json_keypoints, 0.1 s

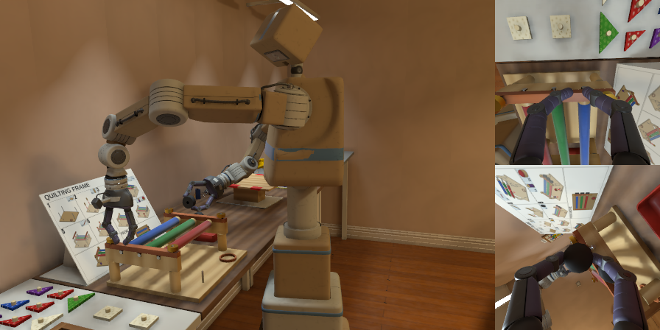R 414 -73 155, 58 76 -29, -56 12 -82, 36, tips 0 -26 145, 0 27 146. L 487 320 153, 0 0 -100, 98 -20 0, 13, tips 0 16 146, 0 -14 146. Base. Camera -51 1306 548, 17 -97 -18, -98 -17 -3
{"right": {"points": [343.5, -164.3, 189.5, 429.3, -76.5, 178.2, 398.0, -69.8, 132.2], "thumb": [0.0, -25.6, 145.3], "index": [0.0, 27.0, 146.0]}, "left": {"points": [486.7, 319.4, 273.1, 503.3, 316.2, 153.1, 470.6, 323.1, 153.1], "thumb": [0.0, 15.6, 145.8], "index": [0.0, -14.4, 146.1]}, "base": [0.0, 0.0, 0.000]}

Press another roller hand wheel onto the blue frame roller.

{"right": {"points": [346.9, -155.7, 166.4, 428.3, -67.0, 148.6, 405.8, -62.2, 115.4], "thumb": [0.0, -4.1, 137.7], "index": [0.0, -7.3, 131.4]}, "left": {"points": [486.1, 318.7, 261.5, 502.9, 315.4, 141.6, 469.7, 322.4, 141.5], "thumb": [0.0, 15.9, 145.9], "index": [0.0, -14.7, 146.3]}}
